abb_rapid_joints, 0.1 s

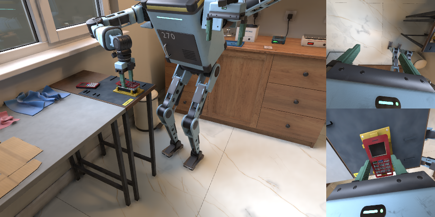R joints 107 27 -93 109 -102 86 -19, 437 -74 817, 0 0 -100, -98 -21 0, 58. L joints 32 117 13 117 122 -92 30, 366 415 1093, 0 0 -100, 0 -100 0, 110. Torso joints 386. Base. Camera 1106 766 1288, -64 -57 -52, -65 76 -3
T_ROB_R: MoveAbsJ [107.2,26.6,-92.9,109.2,-102.1,86.0,-19.0], vmax, fine, tool0;
T_ROB_R: g_MoveTo 57.8;
T_ROB_L: MoveAbsJ [32.2,117.2,13.2,116.9,121.8,-91.8,29.7], vmax, fine, tool0;
T_ROB_L: g_MoveTo 110.0;
Set_torso [385.6];
Set_base [0.0,0.0,0.0];

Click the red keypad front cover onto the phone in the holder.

T_ROB_R: MoveAbsJ [107.0,26.5,-93.1,109.0,-102.5,85.8,-19.1], vmax, fine, tool0;
T_ROB_R: g_MoveTo 55.5;
Set_base [-0.1,0.0,0.0];
